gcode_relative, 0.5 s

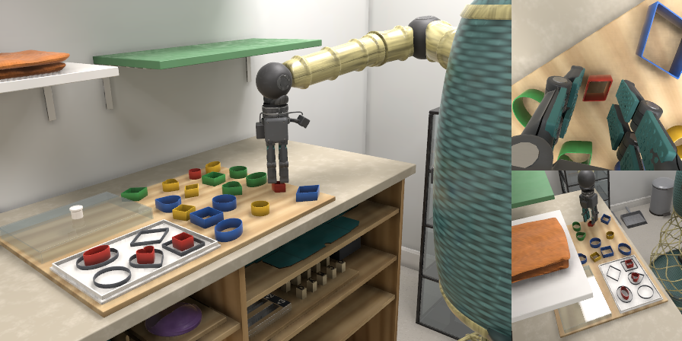R 626 -244 60, -1 0 -100, -49 87 0, 38. Camera 46 834 469, 49 -82 -31, -86 -50 -4

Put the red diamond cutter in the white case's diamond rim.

G91 G1 X-0.5 Y0.3 Z-16.7
